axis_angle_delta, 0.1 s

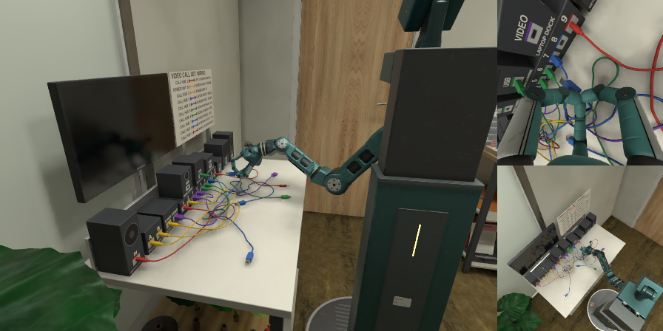R 216 608 66, -8 63 -77, 10 -77 -63, 0, tips 0 -6 134, 9 5 137, -8 5 137. Base. Camera -883 282 535, 91 22 -35, 23 -97 -1

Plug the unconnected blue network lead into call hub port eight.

position: 2.2 2.9 -2.1; rotation: 0.17 -0.04 -0.98 7.2; gripper: 0.0; thumb: 0.0 0.8 -0.6; index: -1.6 -0.9 -1.5; middle: 1.7 -1.0 -1.6
base: 0.0 0.0 0.0
